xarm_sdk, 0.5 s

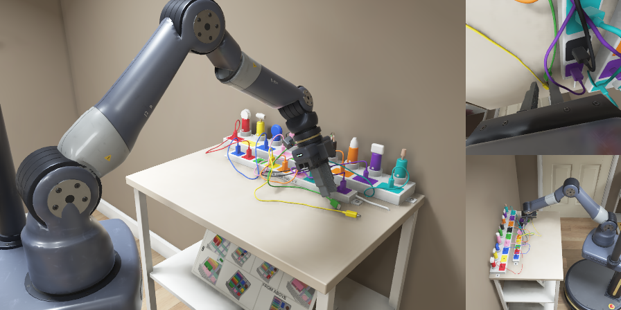R 637 89 47, 25 -41 -88, 86 50 1, 23. Base. Camera 151 -653 481, 29 88 -37, 95 -31 0
arm.set_servo_cartesian([636.9, 89.5, 47.0, 179.5, 28.5, 119.9])
arm.set_gripper_position(175)
base.move(0.0, 0.0, 0.0)

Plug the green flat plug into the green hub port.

arm.set_servo_cartesian([652.6, 86.9, 30.2, 180.4, 29.0, 109.6])
base.move(-0.1, 0.1, 0.0)
